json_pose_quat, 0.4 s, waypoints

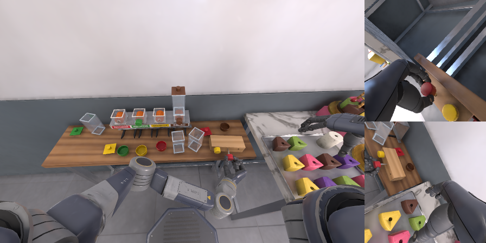R 321 -486 1053, 9 -15 -99, 87 50 0, 96, tips 15 -12 123, 21 106 124, 4 106 125, -13 107 122, -28 104 102. L 365 -250 831, 100 -5 -9, 8 94 34, 23, tips 15 -28 124, 25 -66 126, 6 -66 125, -10 -40 61, -21 -40 55. Base. Camera 111 -6 1418, 65 -3 -76, -4 -100 0
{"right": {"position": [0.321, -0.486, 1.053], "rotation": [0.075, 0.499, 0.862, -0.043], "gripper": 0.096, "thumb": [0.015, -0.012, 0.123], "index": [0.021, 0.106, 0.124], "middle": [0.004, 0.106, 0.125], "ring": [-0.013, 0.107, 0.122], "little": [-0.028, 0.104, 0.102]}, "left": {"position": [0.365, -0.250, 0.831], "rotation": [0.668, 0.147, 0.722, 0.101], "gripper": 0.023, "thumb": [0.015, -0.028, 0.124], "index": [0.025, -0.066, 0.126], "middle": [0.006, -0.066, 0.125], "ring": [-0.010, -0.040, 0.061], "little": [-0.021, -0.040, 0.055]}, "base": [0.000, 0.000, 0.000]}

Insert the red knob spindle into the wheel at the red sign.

{"right": {"position": [0.320, -0.486, 1.053], "rotation": [0.075, 0.500, 0.862, -0.042]}, "left": {"position": [0.316, -0.225, 0.851], "rotation": [0.668, 0.144, 0.723, 0.104], "gripper": 0.008, "thumb": [0.018, -0.056, 0.113], "index": [0.022, -0.051, 0.120], "middle": [0.006, -0.054, 0.120], "ring": [-0.010, -0.041, 0.057], "little": [-0.021, -0.040, 0.052]}}
